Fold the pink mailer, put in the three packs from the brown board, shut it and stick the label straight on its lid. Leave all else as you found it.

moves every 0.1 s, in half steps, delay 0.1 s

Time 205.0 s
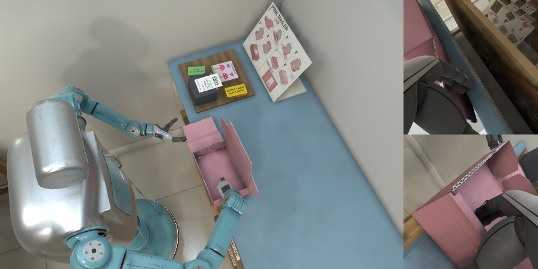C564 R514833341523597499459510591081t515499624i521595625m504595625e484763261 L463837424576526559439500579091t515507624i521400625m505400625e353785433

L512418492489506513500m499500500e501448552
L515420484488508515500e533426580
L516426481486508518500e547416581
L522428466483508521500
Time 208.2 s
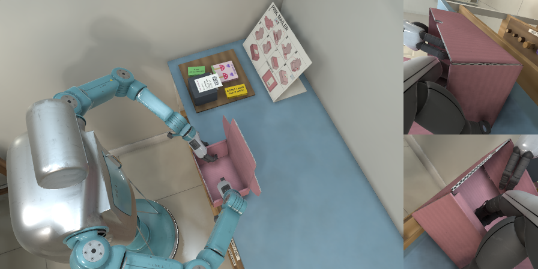C564 R514833341523597500459510591081t515499624i521595626m504595625e484763261 L496831389555581522463500593037t516476624i521422625m504426625e407772442

L507502505t500497500i500505500m500503500
Lt500496499i500505499
L503502503t500495499i500506499m500504500
L502502505t500494499i500507499m500504499
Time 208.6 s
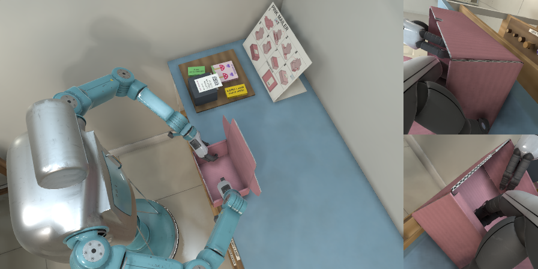C564 R514833341523597500459510591081t515499624i521595626m504595625e484763261 L497831390555581522463500593030t516472623i521425625m504428625e407772442

L502502507t500494499i500507499m500504499
Lt500494499i500507499m500504499
L500500504t500493498i500507499m500505499
Lt500493498i500508499
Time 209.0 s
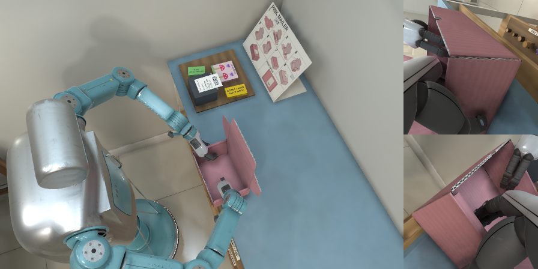C564 R514833341523597500459510591081t515499624i521595626m504595625e484763261 L497831391555581522463500593023t516468623i521428625m504431625e407771442

Lt500492498i500509499m500505499
Ri501502499 Lt500491498i500510498m500506499
Lt500490497i500510498
L501502503t501488497i499511498m500506499
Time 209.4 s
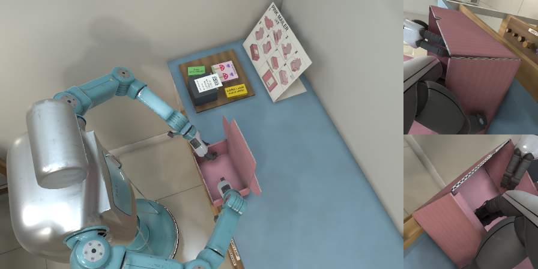C564 R514833341523597499459510591081t515499624i521595625m504595625e484763261 L497831391555581522463500593020t516467623i521430625m504433625e407771442

Lt501487496i499512497m500507498
Ri502501501 Lt501485495i499512497
Lt501484495i500513497m501508498
L501502503t501483494i500514496
hold
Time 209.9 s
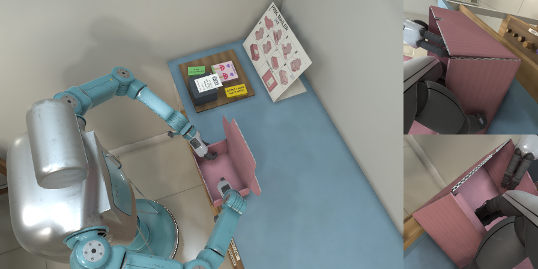C564 R514833341523597499459510591081t515499624i521595625m504595625e484763261 L497831391555581522463500593019t516467623i521430625m504433625e407771442

Lt501481493i499515496m500509497
hold
Lt502479492i499516496
hold
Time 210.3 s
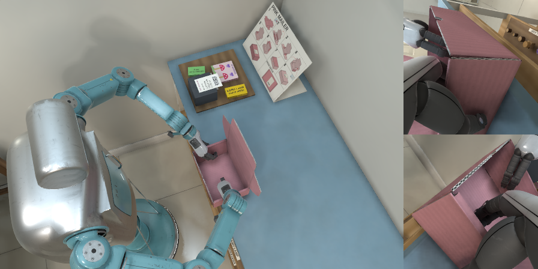C564 R514833341523597500459510591081t515499624i521595625m504595625e484763261 L497831391555580522463500593019t516466623i521431625m504434625e407771442

Lt502477491i500517495m500510496
hold
Lt502476490i500518494
Lt502474489i499520494m501511496
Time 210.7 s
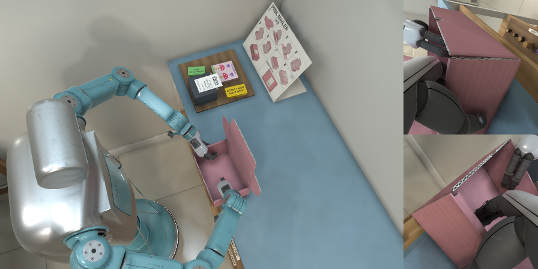C564 R514833341523597500459510591081t515499624i521595626m504595625e484763261 L497831391555581522463500593017t516465623i521432625m504435625e407771443

Lt502476490i499517495m501510497
hold
Lt503474488i500514495m500508497
Lt503476488
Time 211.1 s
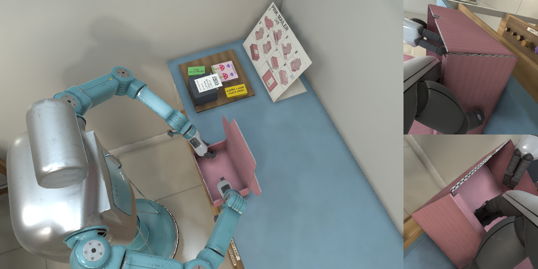C564 R514833341523597499459510591081t515499624i521594626m504595625e484763261 L496831392555581522462500593004t516460622i520441623m504441623e406771443

Lt504473487i500513495m500509497
Lt504472486i500514495
Lt504471485i499515494m501510497
Ri502503499 Lt504470484i499516493m501510496
Lt504469483m500511496
Lt505468482i500517493m500511495
Lt505467481i500517492
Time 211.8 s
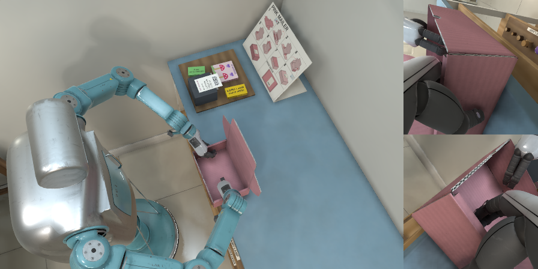C564 R514833341523597499459510591081t515499624i521595625m504595625e484763261 L496831392555581522463500593003t515460622i520442623m504442624e406771443

hold
Ri502502501 L504500495491500494500t503473487i500513495m500508496
L503502499482500486500t502480491i500508497m500506497
L501502503477500482500t502486495i500504499m500504499
L503504503477500482500t502489496i499502499m500504498
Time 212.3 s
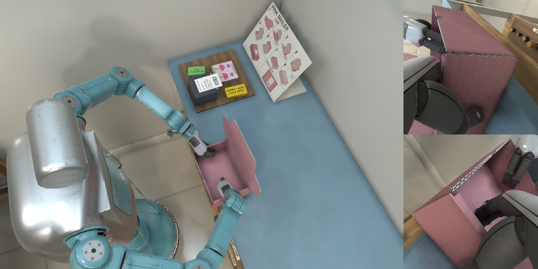C564 R514833341523597499459510591081t515499624i521595626m504595625e484763261 L496831392560579516463509592004t515460622i521442624m504441624e403772444

L505504504482500486500t502492498i499501500m500504499
L506506502488500491500t502494498i499500500m500504498
L506508502493500495500t502495499i500499500
L504510501t502496499
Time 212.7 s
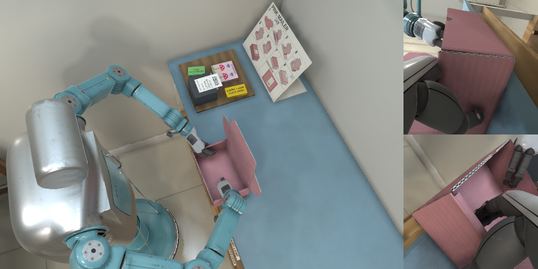C564 R514833341524597499459510591081t515499624i521595626m504595625e484763261 L497831392566575508464523591006t515461622i520440624m504439625e401771445

L504514501i500499500m500504498
L504518501498500499500t502496499i500501500m500503499
L504522501t502496499
L504528501
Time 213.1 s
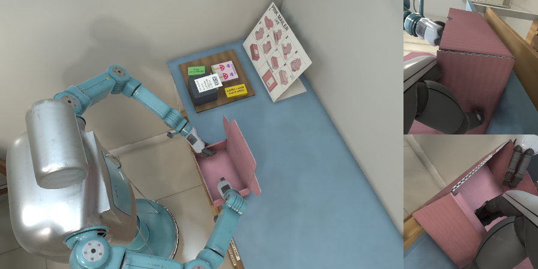C564 R514833341524597499460510591081t515499624i521595626m504595625e484763261 L497832392566574506464525590007t514462623i521440624m504439625e402771445

Ri503502499 L503530503t501496499m500502499
hold
Lt502496499i500499500
Ri503502500
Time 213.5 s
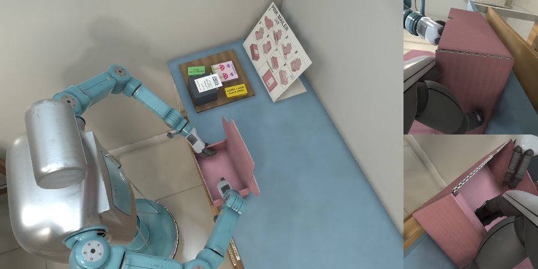C564 R514833341524597499460511591081t515499624i521595625m504595625e484763261 L497832392566575506464525590007t514463623i521441624m504440625e403770445

hold
hold
R500482496 L502522501509502499500t503492497i500502499m500503499
R500444496 L502518501517502500500t504480492i500510496m501507497
R500412496i500499501 L501512498519502501500t506468483i499519492m501512495
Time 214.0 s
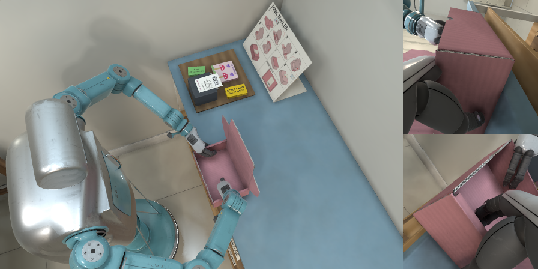C564 R514830340524597497459512591082t515499624i523597625m504595625e485760259 L497832392565576507464522591007t514462623i521441624m504440625e402771445

R491410484i498498500 L501508498519500501500t506466481i499519491m501513494
R485412468 L501504496519500501500i499520491m500514494
R479420461 L501500496516498502500
R484452474i499500500 L503500497513498501500i503521490
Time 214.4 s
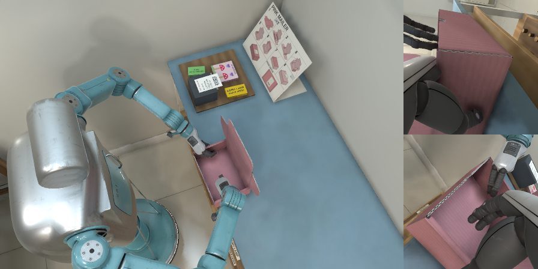C564 R512811335525597496460514590081t515499624i522595625m504595625e485752250 L496832392563576515464511593003t514460622i517442623m504441624e402774443

R495484491 L504500500
L517496507t506470483i503520491m502511495
R502502501 L534492511t506469483
L555492518t504474487i504516493m501508496
